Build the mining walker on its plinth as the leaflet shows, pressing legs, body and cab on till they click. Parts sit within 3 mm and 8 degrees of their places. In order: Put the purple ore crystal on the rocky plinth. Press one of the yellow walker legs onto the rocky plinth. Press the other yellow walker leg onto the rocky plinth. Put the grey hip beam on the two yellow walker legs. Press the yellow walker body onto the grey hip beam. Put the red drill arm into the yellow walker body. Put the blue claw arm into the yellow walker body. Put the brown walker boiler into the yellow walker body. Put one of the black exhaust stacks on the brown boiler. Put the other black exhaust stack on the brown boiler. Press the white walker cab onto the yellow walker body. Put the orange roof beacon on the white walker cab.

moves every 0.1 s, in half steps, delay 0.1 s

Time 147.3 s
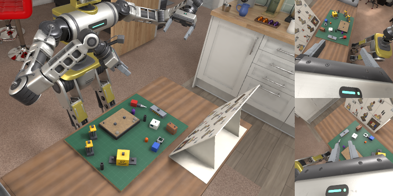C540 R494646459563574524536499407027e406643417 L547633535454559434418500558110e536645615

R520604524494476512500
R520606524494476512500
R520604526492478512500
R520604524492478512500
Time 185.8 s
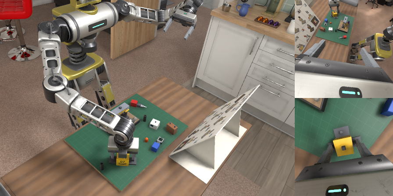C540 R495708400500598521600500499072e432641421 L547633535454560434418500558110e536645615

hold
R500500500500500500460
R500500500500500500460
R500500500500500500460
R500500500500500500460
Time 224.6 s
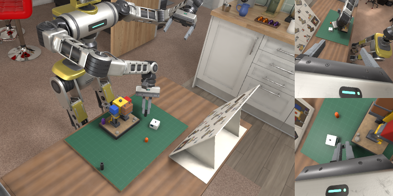C540 R517698458500586449400501501013e466627443 L547633535454559434418500558110e536645615

R494398496500496500500
R490396492500492502500
R484398490500488502500
R474404484500480500500e456440472
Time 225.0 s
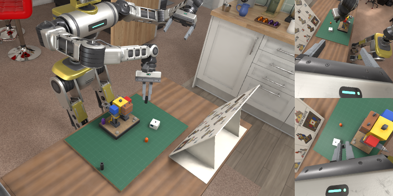C540 R515676457502586449400500496013e462615439 L547633535454559434418500558110e536645615

R464414476500472500500e440442464
R456434472500468500500
R454456470500466502500
R456478470500464502500
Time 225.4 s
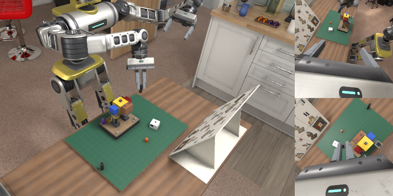C540 R507659452514586451403501474013e449603432 L547633535454559434418500558110e536645615

R458496474500466500500
R464520480498474500500
R474540484498482500500
R488542492
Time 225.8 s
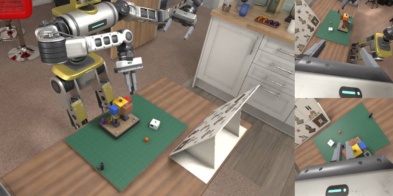C540 R499660447524586455412500453013e434603423 L547633535454559434418500558110e536645615

R496530498
R500518500
R502508500
hold
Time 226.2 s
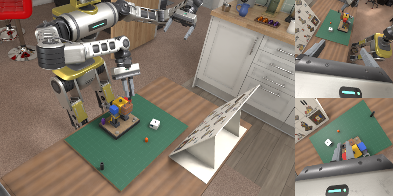C540 R498666446525586455413500451013e432607421 L547633535454560434418500558110e536645615

hold
R500500500500498500500
hold
hold
R500506500
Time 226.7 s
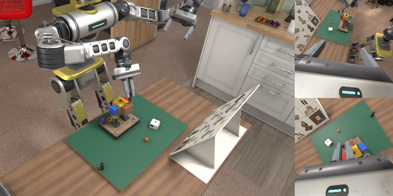C540 R498666446526586456413500450013e432607421 L547633535454560434418500558110e536645615

R498512500502500502500
R498514500
R500512500
R500510500
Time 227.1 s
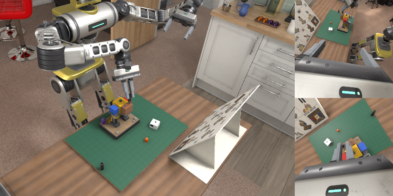C540 R498668446525586456413500450013e432608421 L547633535454560434418500558110e536645615

R500508500
R500506500
hold
hold
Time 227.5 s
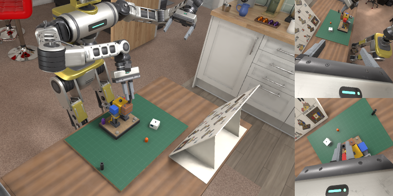C540 R498670446525586456413500450013e433609421 L547633535454560434418500558110e536645615

hold
R500506500
R500512500
R500510500
hold
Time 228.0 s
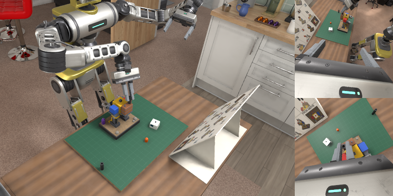C540 R498671446525586456413500450013e433610421 L547633535454560434418500558110e536645615

hold
R500502500500500500523
hold
hold
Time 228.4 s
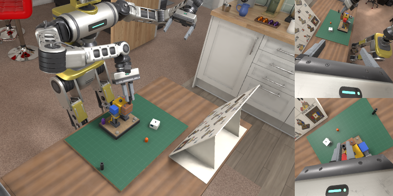C540 R498671446525586456413500450030e433610421 L547633535454560434418500558110e536645615

hold
R500488498
R500468498
R496452488500498500500
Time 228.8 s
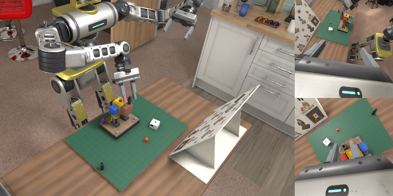C540 R498670446525586456413500450036e433610421 L547633535454560434418500558110e536645615

R488446468500492500500e450474490
R478462442500484500500e422488482
R470494420500480500500e404514478
R468522410500478498500e394532480
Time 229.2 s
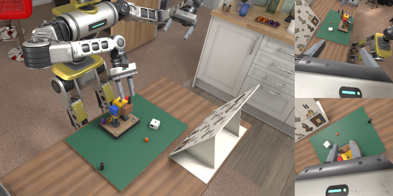C540 R494661437529586458418500443036e423606419 L547633535454559434418500558110e536644615

R466536410498476498500
R466542412498476500500
R466548414500478500500
R468550414500478500500
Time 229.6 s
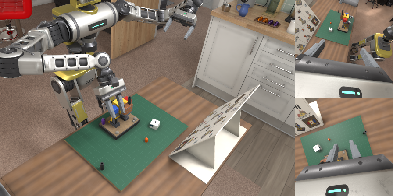C540 R487669417536586464429500430036e401614416 L547633535454559434418500558110e536645615

R468554416498478500500
R470556420498478498500
R470560422498480498500
R474564432498482500500
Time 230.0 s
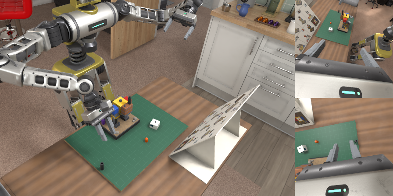C540 R480681399542585470441500419036e387621418 L547633535454559434418500558110e536645615

R480566446500486500500
R486558464500490500500e502508498
R492548482e508504496
R498532496e508504496
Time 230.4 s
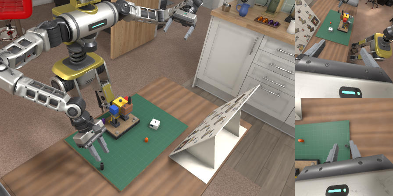C540 R476694388545585474449500414036e385624418 L547633535454559434418500558110e536644615

R500516500e504502498
R502504500
hold
hold
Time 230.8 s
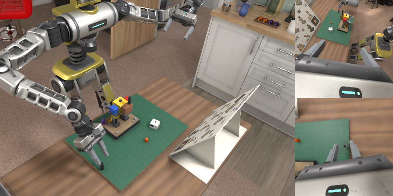C540 R476698388545585474449500414036e386625418 L547633535454560434418500558110e536644615

hold
R498512500
R498524500
R500536500
R502540500
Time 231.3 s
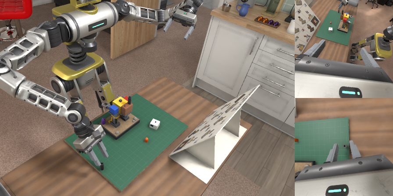C540 R476700388545585474449500414036e387625418 L547633535454560434418500558110e536645615

R500536500
R498528500
R500516500
R500508500
